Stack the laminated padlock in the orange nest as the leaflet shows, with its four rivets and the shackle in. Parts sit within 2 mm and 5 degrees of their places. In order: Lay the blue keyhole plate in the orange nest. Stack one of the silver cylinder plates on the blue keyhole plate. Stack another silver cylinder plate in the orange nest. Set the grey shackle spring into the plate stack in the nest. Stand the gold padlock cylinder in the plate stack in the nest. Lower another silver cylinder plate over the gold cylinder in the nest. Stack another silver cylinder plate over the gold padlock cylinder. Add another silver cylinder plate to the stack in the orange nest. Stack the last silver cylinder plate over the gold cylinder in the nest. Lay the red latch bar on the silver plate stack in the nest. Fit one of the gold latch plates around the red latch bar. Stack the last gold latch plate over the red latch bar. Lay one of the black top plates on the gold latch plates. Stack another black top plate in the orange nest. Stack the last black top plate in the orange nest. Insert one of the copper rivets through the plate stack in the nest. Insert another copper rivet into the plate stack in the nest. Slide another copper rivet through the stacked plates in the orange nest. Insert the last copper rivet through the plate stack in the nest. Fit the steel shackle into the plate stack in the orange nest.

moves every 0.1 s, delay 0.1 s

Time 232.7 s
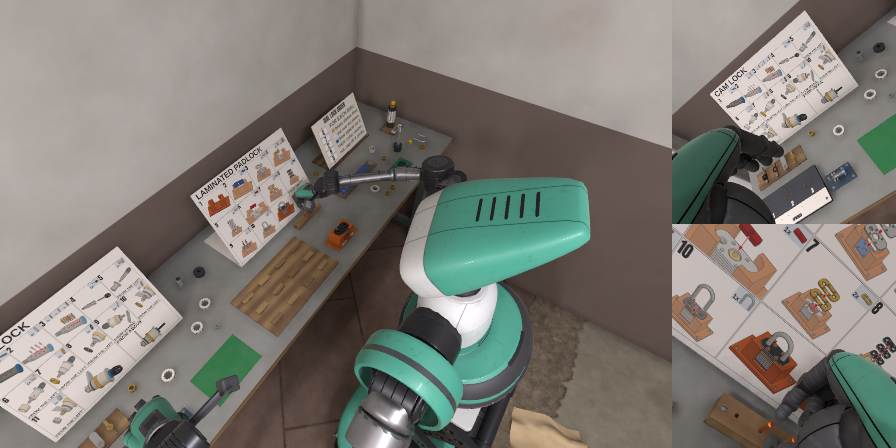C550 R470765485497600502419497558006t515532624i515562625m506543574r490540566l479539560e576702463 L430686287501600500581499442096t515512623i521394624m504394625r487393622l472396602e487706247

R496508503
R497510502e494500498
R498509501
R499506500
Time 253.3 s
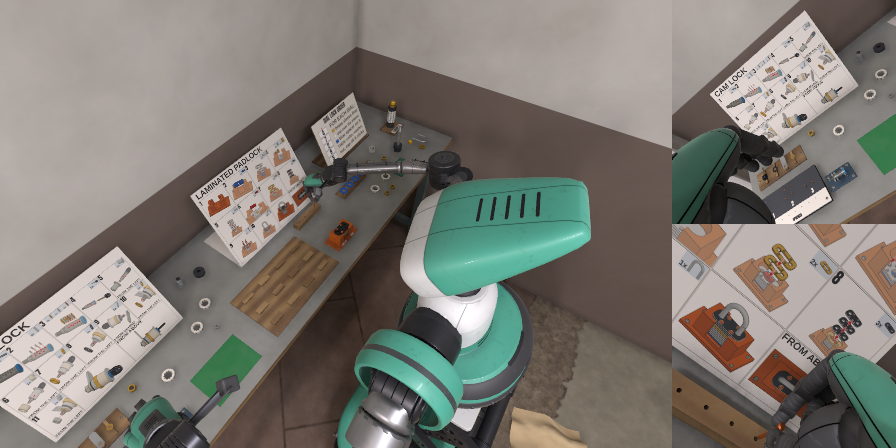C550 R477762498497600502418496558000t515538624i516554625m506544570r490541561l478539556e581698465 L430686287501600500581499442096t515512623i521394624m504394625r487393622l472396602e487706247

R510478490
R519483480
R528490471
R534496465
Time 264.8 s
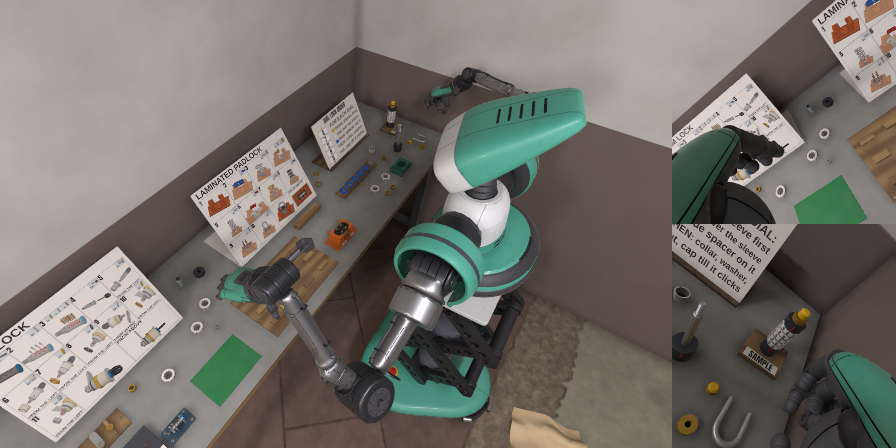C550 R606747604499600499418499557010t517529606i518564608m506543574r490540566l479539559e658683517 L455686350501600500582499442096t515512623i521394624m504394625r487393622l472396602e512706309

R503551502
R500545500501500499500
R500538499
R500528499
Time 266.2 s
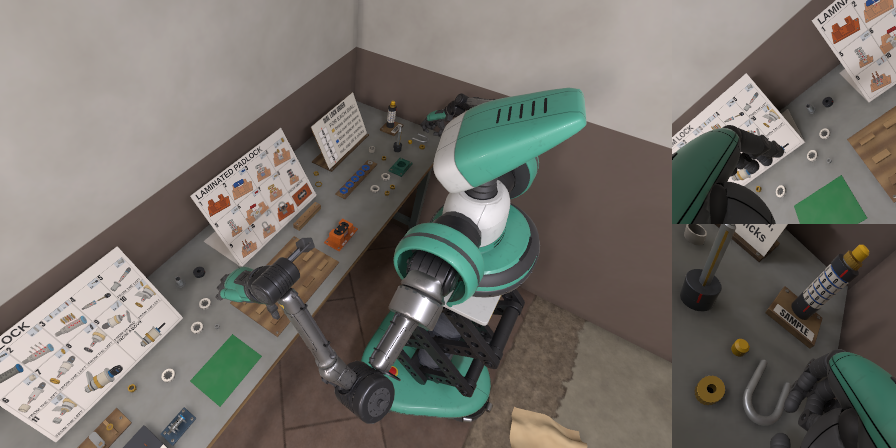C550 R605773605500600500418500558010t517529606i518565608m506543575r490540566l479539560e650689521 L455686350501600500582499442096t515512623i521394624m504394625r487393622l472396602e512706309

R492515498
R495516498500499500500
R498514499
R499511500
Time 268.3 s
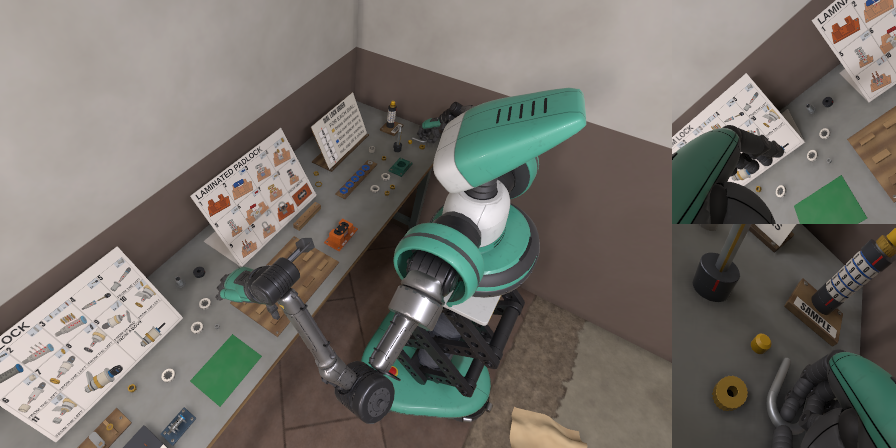C550 R602782604500600500418500557000t518536605i519555607m506543572r490540564l479539557e646693523 L455686350501600500582499442096t515512623i521394624m504394625r487393622l472396602e512706309

Rt500507497i501493497m500500497r500500497l501500497
Rm500500497
Rt501507497m500500497r500500497
R500500500t501508497i502492496m500500497r500500497l500500498
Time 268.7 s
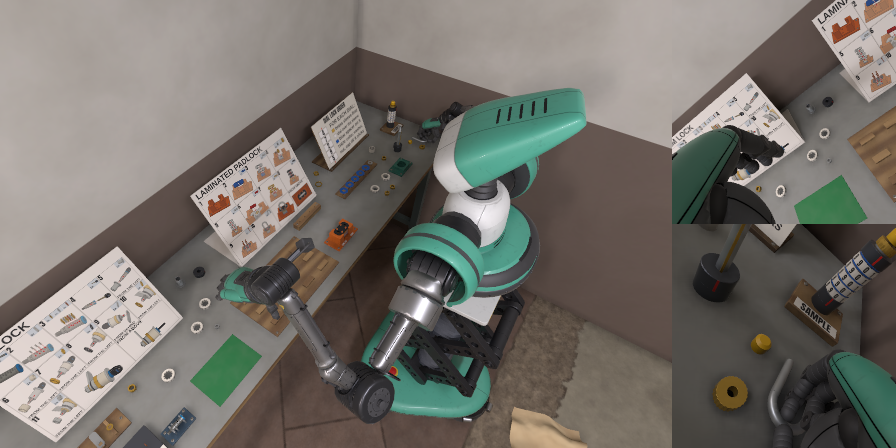C550 R602782604500600500418500557000t518536605i519555607m506543569r490540560l479539554e646693523 L455686350501600500582499442096t515512623i521394624m504394625r487393622l472396602e512706309

R500497500
R500493500m500500497r500501498l500501498
R500487500
R500480500
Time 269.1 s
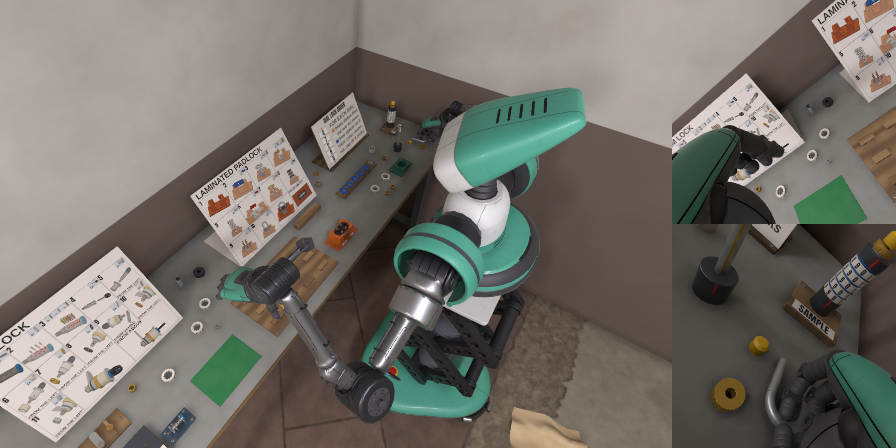C550 R602779604500600500418500557000t518537606i521555608m507543565r490541558l479540552e647691523 L455686350501600499582499442096t515512623i521394624m504394625r487393622l472396602e512706309

R500471501m500501498r499501499l500501499
R500463500
R500455500
R499450498t501507497m500501499r500501499l500501499
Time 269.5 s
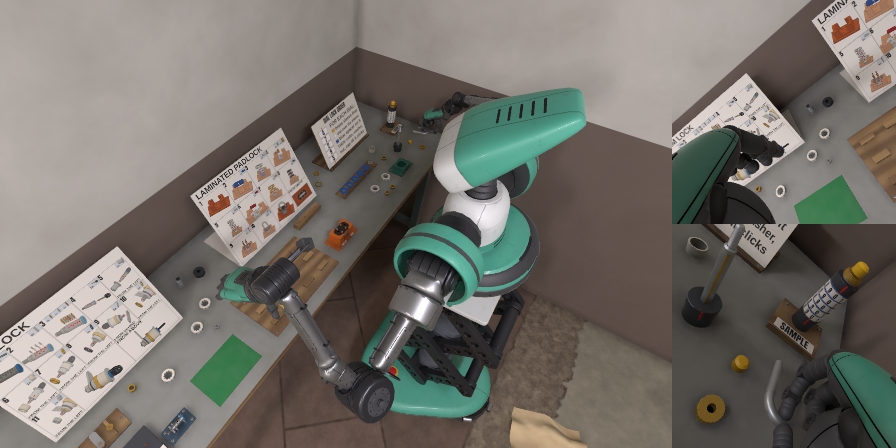C550 R602765604500600500418500557000t518537606i521555608m507544563r490541557l479541551e653686520 L455686350501600499582499442096t515512623i521394624m504394625r487393622l472396602e512706309

R493449492
R486454484500501501500e519494488 Le500501500
R477466474
R470480466501500501500
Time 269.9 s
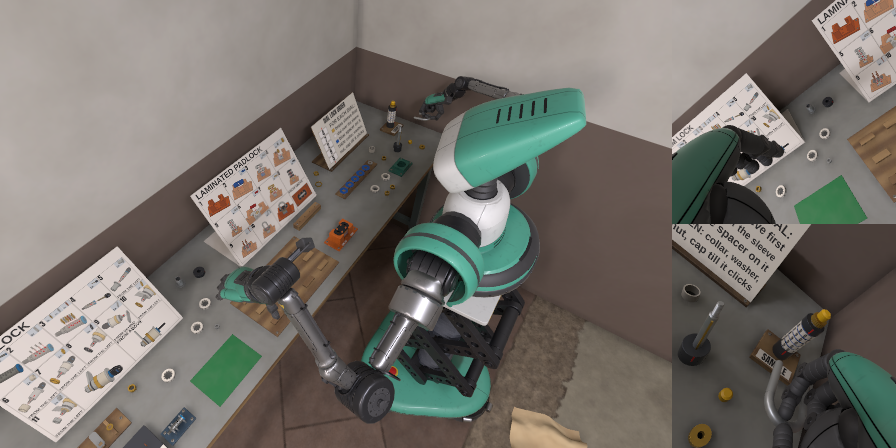C550 R597746597499600501418499557000t518537606i521555608m506545563r490542556l478542551e661683515 L455686350501600499582499442096t515512623i521394624m504394625r487393622l472396602e512706309

R466491461
R464497459500500502500
R464499459500500502500
R465500459
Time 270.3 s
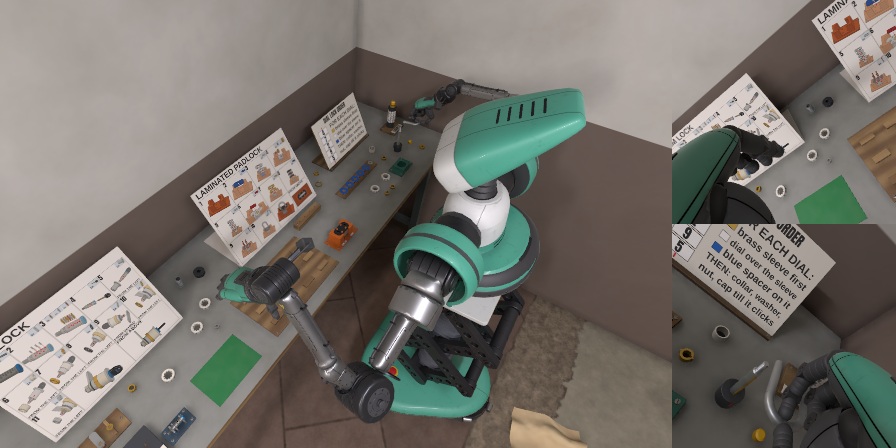C550 R582744580498600502418497557000t518537606i521555608m506545563r490542556l478542551e665681511 L455686350501600499582499442096t515512623i521394624m504394625r487393622l472396602e512706309

R464500459500500501500i500491494r500501499
R464500459500500502500
R464499459
R464499459500500502500
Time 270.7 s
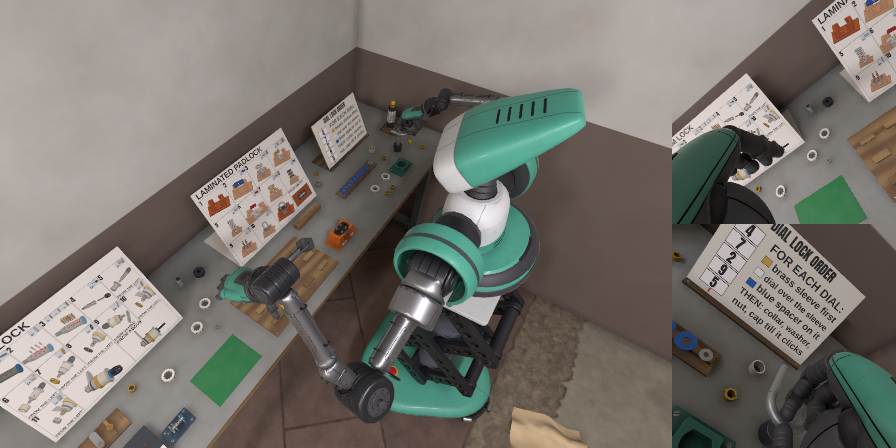C550 R566744563496600502418495557000t518537606i519555608m506545563r490543556l478542551e663680512 L455686350501600499582499442096t515512623i521394624m504394625r487393622l472396602e512706309

R464500459
R464499459501500501500
R465499459501500501500
R465500459
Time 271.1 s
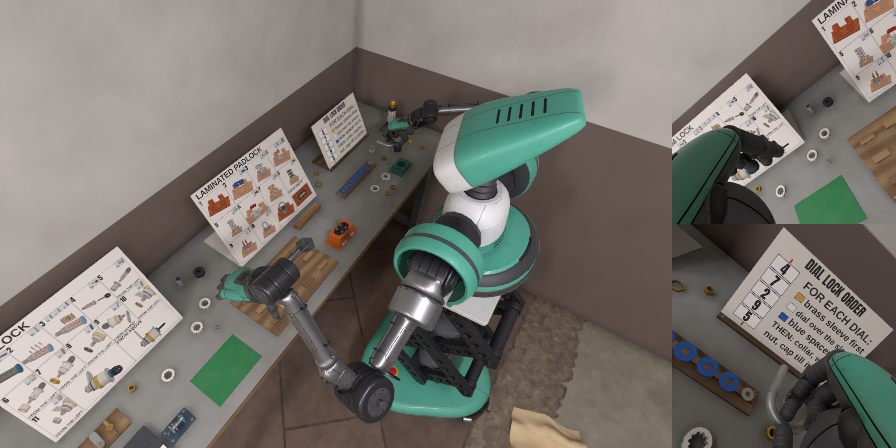C550 R551743546495600504418494557000t518537606i519555608m507545563r490543556l478542551e657683517 L455686350501600499582499442096t515512623i521394624m504394625r487393622l472396602e512706309

R465501459500500502500
R465503460501500502500
R470510465e469509515
R476517472e471508512
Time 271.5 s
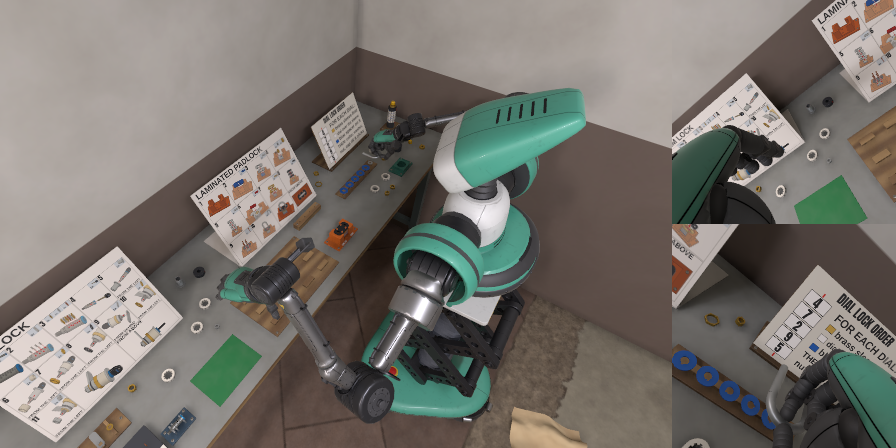C550 R537746529494600504418492557000t518537606i519555608m507545563r490543556l478542551e645687524 L455686350501600499582499442096t515512623i521394624m504394625r487393622l472396602e512706309

R485520484500500501500e480510506
R494521492e489510502
R499513497e496503501
hold
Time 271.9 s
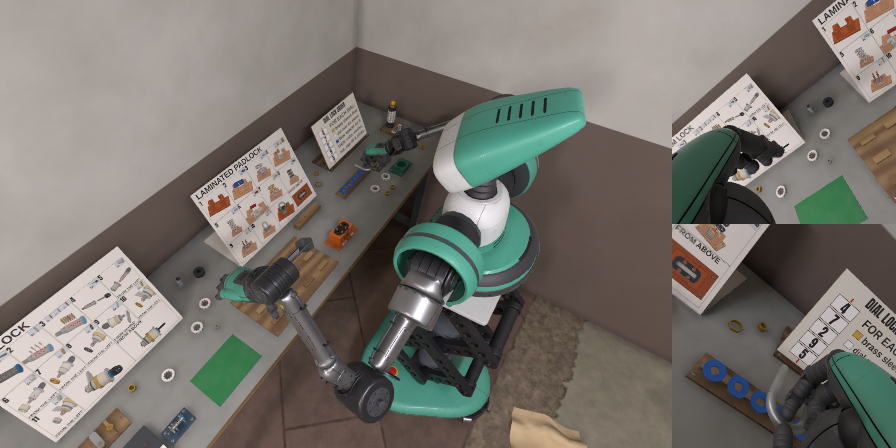C550 R533754525493600504418492557000t518537606i519555608m507545563r490543556l478542551e639690526 L455686350501600499582499442096t515512623i521394624m504394625r487393622l472396602e512706309

hold
R500499500
B500501500
Rt501506498 B499505500
B497511500
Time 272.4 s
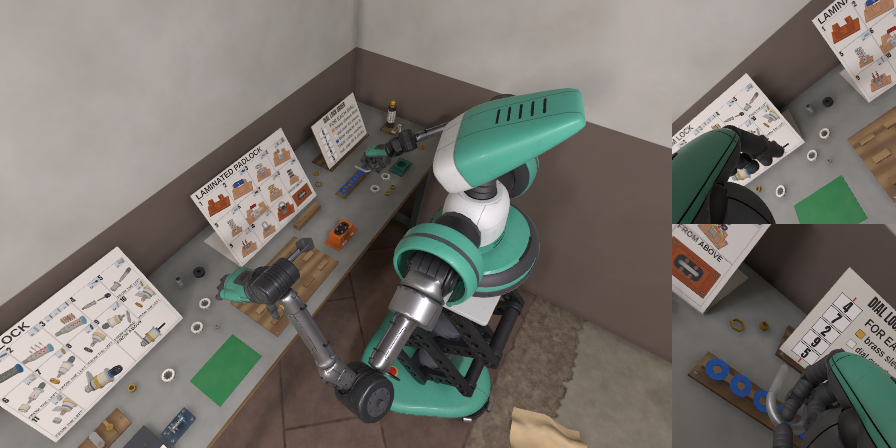C550 R533754525493600504418492557000t518537606i519555608m507545563r490543556l478542551e639690525 L455686350501600499582499442096t515512623i521394624m504394625r487393622l472396602e512706309

R500499498501500500500 B495518500
R499498497 B494526500
B492533499
B491539499
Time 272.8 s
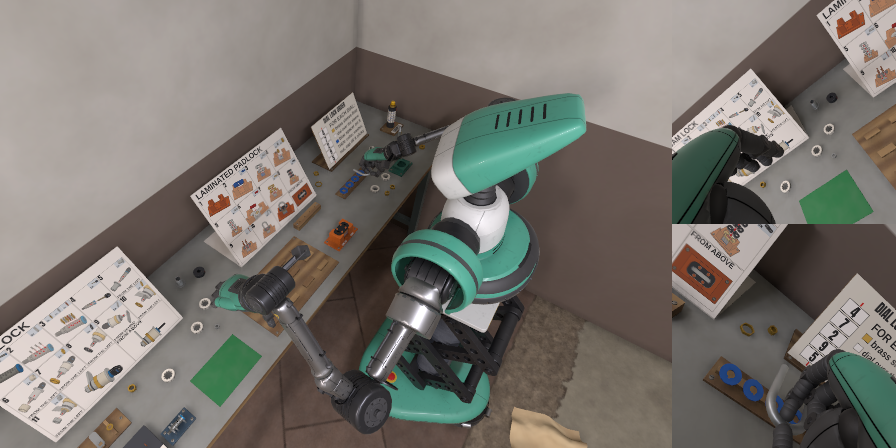C550 R530754516493600505418491557000t518537606i519555608m507545563r490543556l478542551e635690515 L452686342501600499582499442096t515512623i521394624m504394625r487393622l472396602e508706299

B489543499
B489547500
B488549499
B488550499
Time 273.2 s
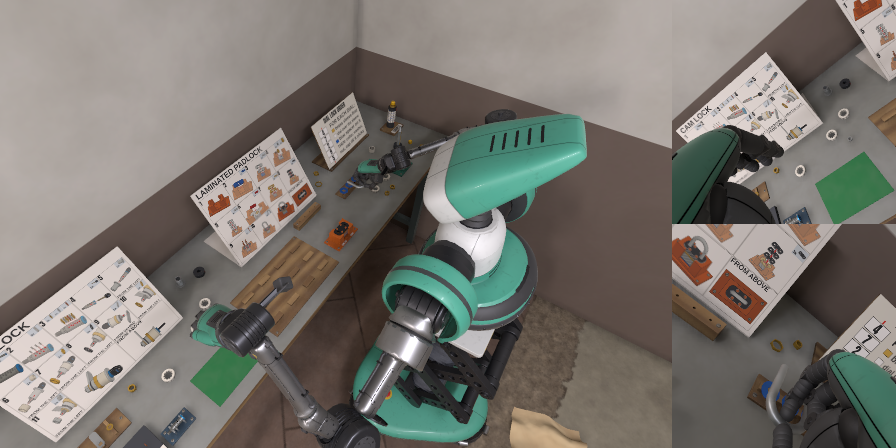C550 R523754498493600505418491557000t518537606i519555608m507545563r490543556l478542551e628690497 L444686324501600499581499442096t515512623i521394624m504394625r487393622l472396602e500706280

B488550499
B488549500
B489546500
B490542499
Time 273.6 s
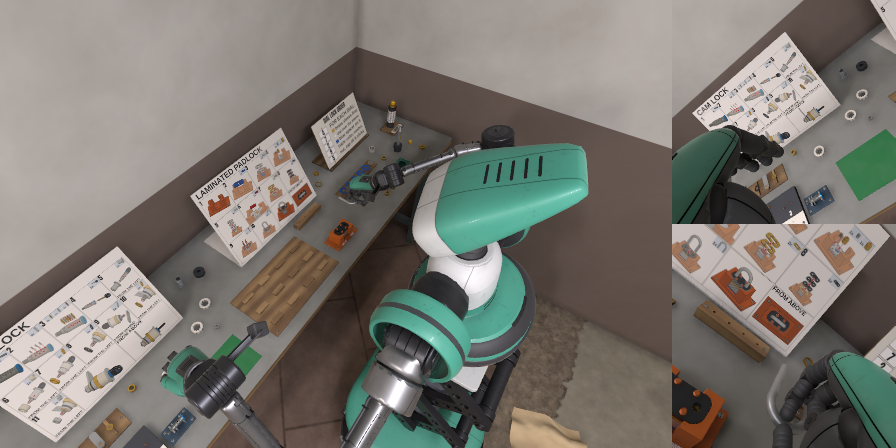C550 R515753478493600505418491557000t518537606i519555608m507545563r490543556l478542551e620690477 L436686303501600500581499442096t515512623i521394624m504394625r487393622l472396602e492706261

B491537499
B492531500
B494524500
Ri502491493 B496517500
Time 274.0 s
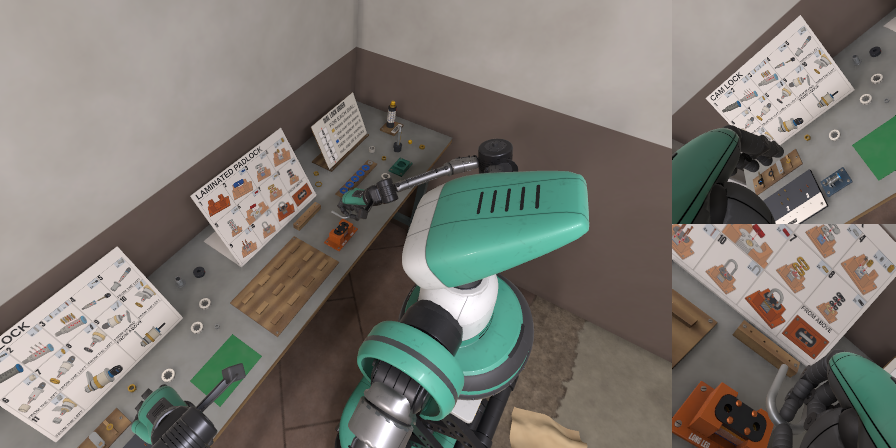C550 R509753464493600505419491557000t518537606i519555608m507545563r490543556l478542551e615690464 L430686289501600500581499442096t515512623i521394624m504394625r487393622l472396602e487706248

B498509500
hold
hold
R502508504
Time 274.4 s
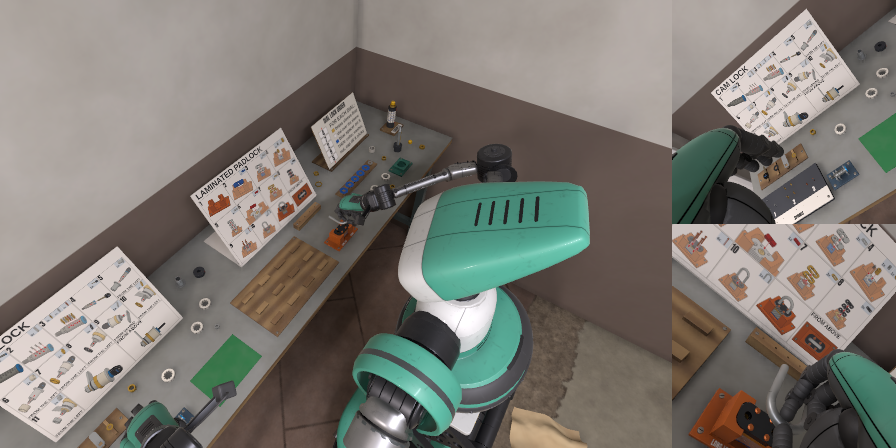C550 R508753461493600505419491557000t518537606i519555608m507545563r490543556l478542551e614690462 L429686286501600500581499442096t515512623i521394624m504394625r487393622l472396602e486706246

R503516504
R503523503
R503527503
R502524502
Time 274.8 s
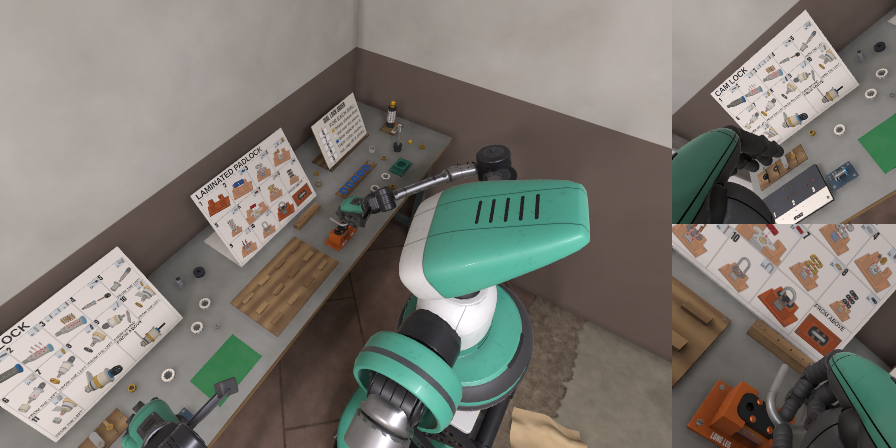C550 R509761462493600505419491557000t518537606i519555608m507545563r490543556l478542551e614692462 L429686286501600500581499442096t515512623i521394624m504394625r487393622l472396602e486706246

R501517502
R501509501
hold
hold
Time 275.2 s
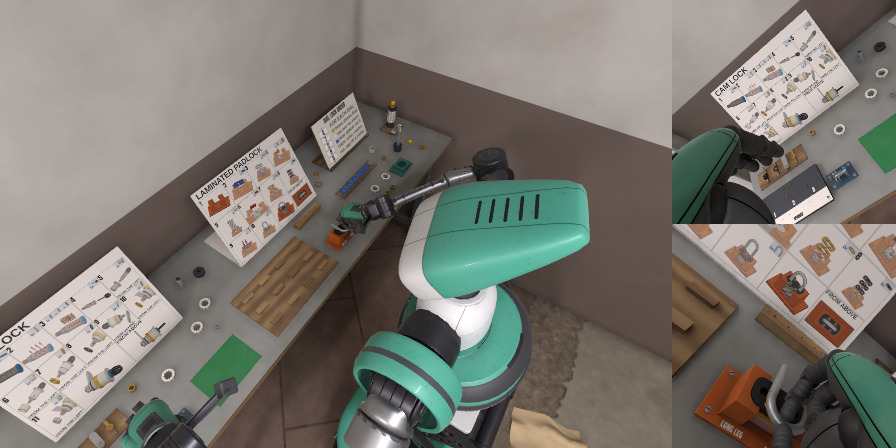C550 R509767463493600505419491557000t518537606i519555608m507545563r490543556l478542551e613694462 L429686287501600499581499442096t515512623i521394624m504394625r487393622l472396602e486706246

hold
R500501499500498502500
R500502498499496503500
R500504499499495505500
